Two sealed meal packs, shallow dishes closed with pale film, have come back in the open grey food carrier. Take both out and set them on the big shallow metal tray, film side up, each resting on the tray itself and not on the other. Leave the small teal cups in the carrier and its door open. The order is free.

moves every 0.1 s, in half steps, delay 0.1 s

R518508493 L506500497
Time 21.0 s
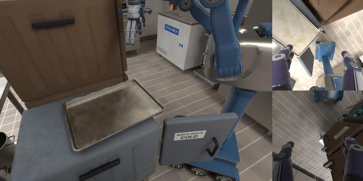C538 R505588557499600501465500406126t500425646i512574647m488574647e585542527 L494567441500600500535500594126t500575645i512426647m488426647e574518411

R520506492 L504492499
R520492492e466536514 L504480499e452510520
R518478493e463520514 L504466499e453492518
R517458494e462514515 L504452499e453480518
R518452493e455524517 L507442499e450482518
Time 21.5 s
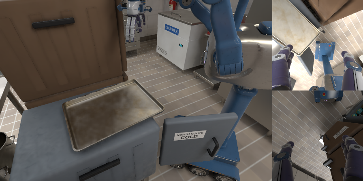C538 R506583557499600501465500406126t500425646i512574647m488574647e586538527 L494561441500600500535500594126t500575645i512426647m488426647e574515411

R520462492e459522515 L507448499e452484520
R523470492e460520514 L504456499e452486520
R521474493500500497500e462520515 L504462499e450488518
R523476492499500496500e459520515 L506460497e450484518
R521476490e462514515 L506460497e452482517
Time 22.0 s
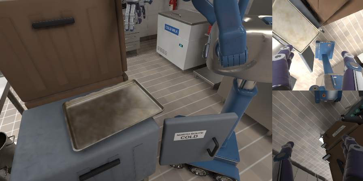C538 R506571557499600501465501406126t500425646i512574647m488574647e586528527 L494549441500600500535500594126t500575645i512426647m488426647e574504411

R523482492e466508514 L506468497e453480518
R523496492e465524513 L506482497e453496518
L506494497
hold
hold
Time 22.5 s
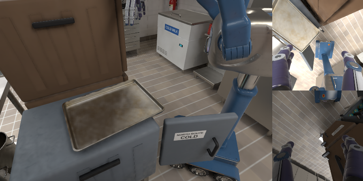C538 R506565557498600501465500406126t500425646i512574647m488574647e587518526 L495544441500600500535500594126t500575645i512426647m488426647e575495411

hold
L513514496500504497500t500497500i500504500m500504500
L521534493499508496500t500488500i500512500m500512500
L533560487499512493500t500488500i500512500m500512500
L541578485499516490500t500490500i500511500m500511500
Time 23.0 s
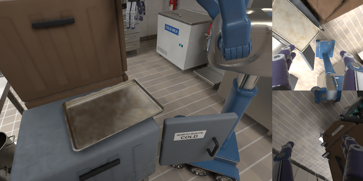C538 R506566557498600501465500406126t500425646i512574647m488574647e587518526 L496549440502600499539500592117t500568646i512434647m488434647e576495410

L550590482499518490500t500493500i500511500m500511500
L554592480500518492500t500494500i500511500m500511500
L558592479499520493500t500494500i500511500m500511500
L558590479500520494500t500494500i500510500m500510500
L558592479500520494500t500493500i500504500m500504500
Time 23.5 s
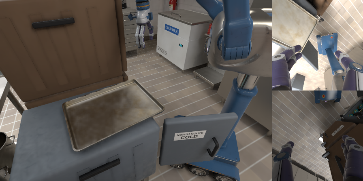C538 R506566557499600501465500406126t500425646i512574647m488574647e587518527 L509573436510599497554497584089t500556646i512450647m488450647e581492408

L555592479501518496500t500492500i500504500m500504500
L557592477501518496500t500491500
L559592477501520499500t500496500i500507500m500507500
L559592477503520500500i500502500m500502500
L558592479503520503500t500498500
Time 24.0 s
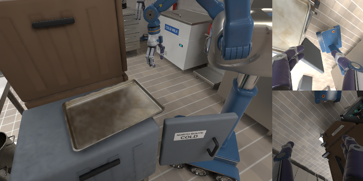C538 R506566557499600501465500406126t500425646i512574647m488574647e587518527 L523598430513599496567494574072t500547646i512457647m488457647e582492407

L555592479503518503500t500490499i500507499m500507499
L555596479503518503500t500498500i500499500m500499500
L548598480504520504500i500498500m500498500
L544600482504520507500t500504500
L534602486504520510500
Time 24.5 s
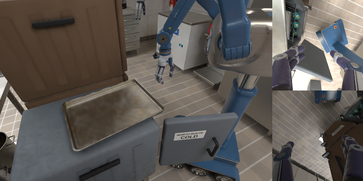C538 R506566557498600501465500406126t500425646i512574647m488574647e587518526 L536624426510599497579494560069t500544646i512458647m488458647e575495410

L524604490506520514500
L510606496508520520500
L497604500508518525500
L487598501507518530500
L482584501506516534500
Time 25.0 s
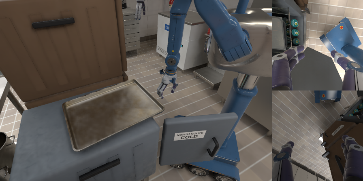C538 R506565557498600501465500406126t500425646i512574647m488574647e587518526 L539652424494600501589505546071t500545646i512456647m488456647e554510419

L477566500501514535500
L476556496497512540500
L475546491493508538500
L476542490490506538500
L475538491490506538500
